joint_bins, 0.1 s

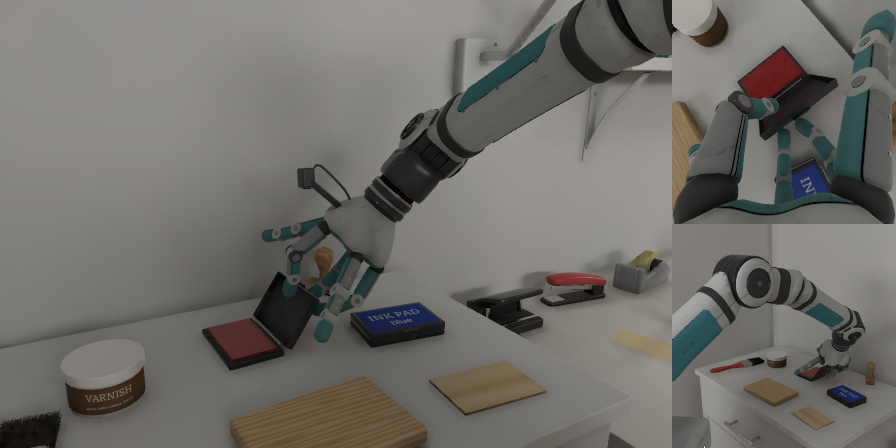R joints -47 48 71 47 50 65, 456 639 922, -21 60 -77, 63 -52 -58, 31, tips 0 -24 146, 107 -35 134, 13 19 146, -14 19 146, -112 -37 130. Torso joints 608. Camera -162 411 1202, 92 28 -27, 29 -96 0

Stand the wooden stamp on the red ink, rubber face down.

129 125 128 124 130 129 59 128 129 128 128 128 128 128 128 128 128 128 128 128 128 128 128
